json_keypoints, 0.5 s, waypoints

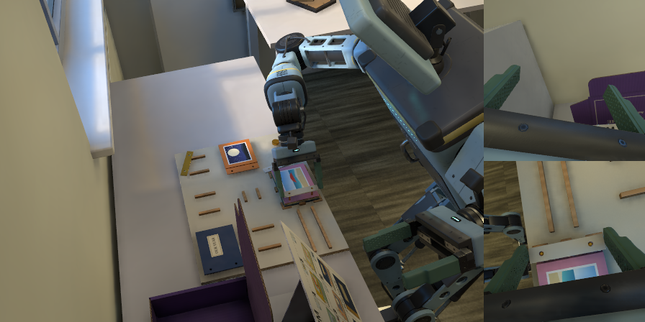R 378 -95 841, 1 59 -81, 100 -1 1, 97. L 430 464 1247, 99 7 -8, 3 -90 -44, 110. Base. Camera 693 872 1855, -12 -74 -66, -97 23 -8
{"right": {"points": [377.2, -165.9, 938.4, 319.3, -94.9, 841.1, 436.8, -95.5, 841.7]}, "left": {"points": [310.5, 455.7, 1257.1, 431.7, 406.0, 1218.8, 427.9, 522.9, 1275.6]}, "base": [0.0, 0.0, 0.000]}

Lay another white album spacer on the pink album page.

{"right": {"points": [377.1, -166.5, 923.6, 324.3, -95.2, 826.5, 431.9, -95.8, 827.2]}, "left": {"points": [309.6, 456.1, 1257.6, 430.6, 406.3, 1219.0, 427.0, 523.2, 1275.6]}, "base": [0.0, -0.1, 0.000]}
